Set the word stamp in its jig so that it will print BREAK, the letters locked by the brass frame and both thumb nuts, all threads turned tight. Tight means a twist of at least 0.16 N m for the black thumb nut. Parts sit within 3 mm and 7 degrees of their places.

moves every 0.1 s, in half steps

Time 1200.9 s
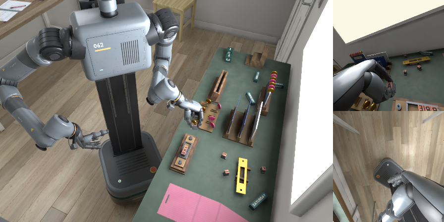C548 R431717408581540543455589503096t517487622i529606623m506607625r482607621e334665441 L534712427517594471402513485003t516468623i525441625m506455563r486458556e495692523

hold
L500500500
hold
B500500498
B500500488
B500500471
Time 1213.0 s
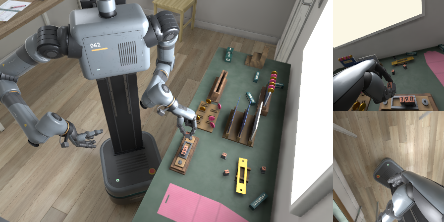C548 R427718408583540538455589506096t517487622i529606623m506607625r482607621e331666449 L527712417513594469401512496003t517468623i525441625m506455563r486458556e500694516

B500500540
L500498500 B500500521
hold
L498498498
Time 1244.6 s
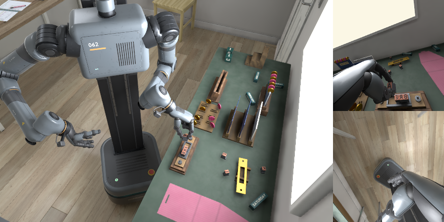C548 R424719409585540534455589508096t517487622i529606623m506607625r482607621e330666451 L523712413511594469401512501003t517468623i525441625m506455563r486458556e501693514

B500500547
B500500532
hold
L498500498
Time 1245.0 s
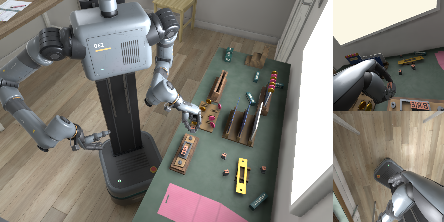C548 R432719407581540543454589503096t517487622i529606623m506607625r482607621e335666440 L531712423514594470401512491003t517468623i525441625m506455563r486458556e497693521

hold
hold
hold
hold
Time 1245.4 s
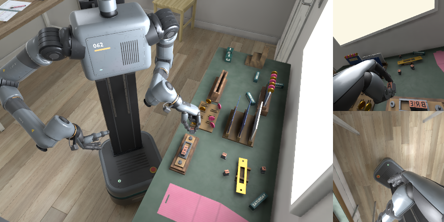C548 R432719407581540542455589504096t517487622i529606623m506607625r482607621e334666441 L530712422514594470401512491003t517468623i525441625m506455563r486458556e498693520

hold
L500500502
L507498511500496500500
L513496520500494500500
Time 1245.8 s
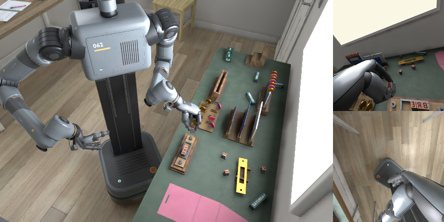C548 R431719407581540542455589504096t517487622i529606623m506607625r482607621e334666441 L531712423515594471401512489003t517468623i525441625m506455563r486458556e497693521

L516498525500492500500
L516502525500492498500
L509502514
hold
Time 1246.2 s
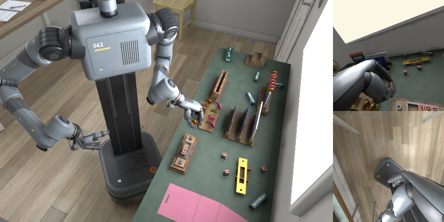C548 R432719407581540542455589504096t517487622i529606623m506607625r482607621e334666441 L533712427517594471402513485003t517468623i525441625m506455563r486458556e497691524

hold
L500500500
B500500498
B500500488
B500500471
R498500500 B500500455
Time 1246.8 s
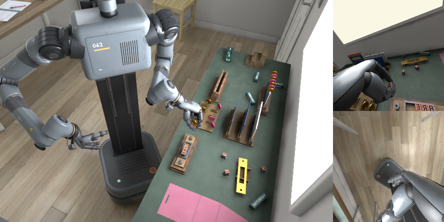C548 R429719408583540539455589505096t517487622i529606623m506607625r482607621e333666444 L532712424516594470401513489003t517468623i525441625m506455563r486458556e498691522

L498500498 B500500448
B500500453
B500500468
hold
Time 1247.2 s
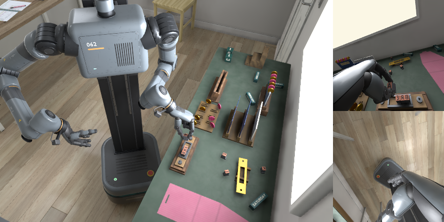C548 R418719410588540528456589511096t517487622i529606623m506607625r482607621e328666460 L522712412512594468401513503003t517468623i525441625m506455563r486458556e503691514

R504500499 L502500502
hold
hold
hold
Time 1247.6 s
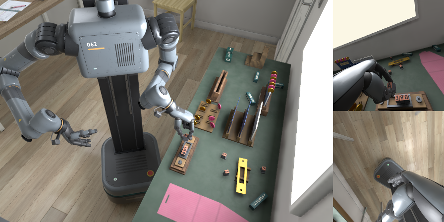C548 R419719410587540528456589511096t517487622i529606623m506607625r482607621e328666459 L522712412511594469401513503003t517468623i525441625m506455563r486458556e503691514

hold
hold
L500500498
L492498492500504502500
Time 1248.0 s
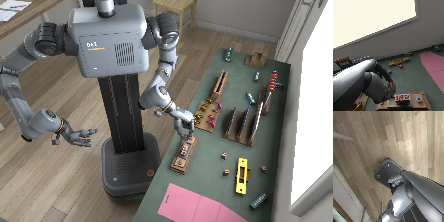C548 R419719410587540528456589511096t517487622i529606623m506607625r482607621e328666459 L522712412511594469401513503003t517468623i525441625m506455563r486458556e503691514

L484496483502506502500
L481500480500506500500
L483502479498506500500
L489502488
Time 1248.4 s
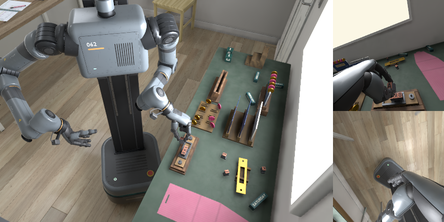C548 R418719410587540528456589511096t517487622i529606623m506607625r482607621e328666459 L518712408509594468401512507003t517468623i525441625m506455563r486458556e502693511

L497502497500502500500
L500500500
hold
B500500502
B500500512
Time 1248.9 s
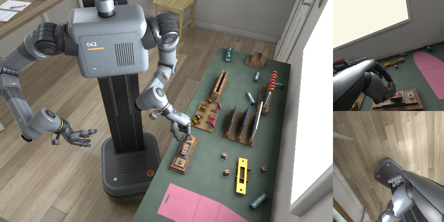C548 R419719410587540528456589511096t517487622i529606623m506607625r482607621e328666459 L518712408509594468401512508003t517468623i525441625m506455563r486458556e502693510

B500500529
R502500500 L502500502 B500500546
B500500552
B500500547
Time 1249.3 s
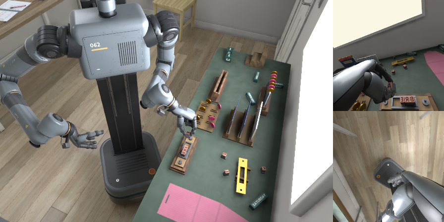C548 R428719408584540538455589506096t517487622i529606623m506607625r482607621e332666446 L527712417513594469401512496003t517468623i525441625m506455563r486458556e499693517

B500500532
hold
L498498498
hold
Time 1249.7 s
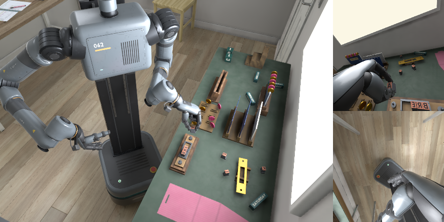C548 R432719407581540543455589503096t517487622i529606623m506607625r482607621e335666440 L530712422515594470401512490003t517468623i525441625m506455563r486458556e497693521

hold
hold
hold
hold
